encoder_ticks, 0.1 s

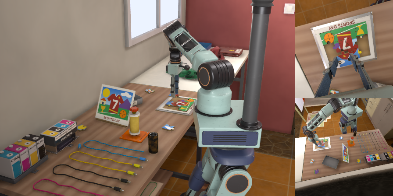R joints 61 70 -37 58 39 63 104, 167 -639 68, 0 0 -100, 34 94 0, 47. Torso joints 412. Base. Camera 219 1253 795, 5 -93 -37, -100 -5 -1
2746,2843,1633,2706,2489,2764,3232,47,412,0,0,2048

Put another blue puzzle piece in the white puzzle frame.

2754,2871,1638,2691,2499,2742,3245,43,412,0,0,2048
